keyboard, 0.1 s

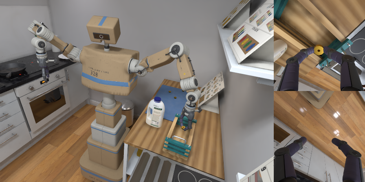R -582 505 979, 0 100 -1, 30 0 -95, 62, tips 0 -40 146, 0 39 147. L 342 664 738, 0 100 2, 31 2 -95, 17, tips 0 16 145, 0 -18 146. Base. Camera 837, 4 50 87, 100 -7 0

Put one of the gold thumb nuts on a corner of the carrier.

L> d5 r2 s25 q2 x15
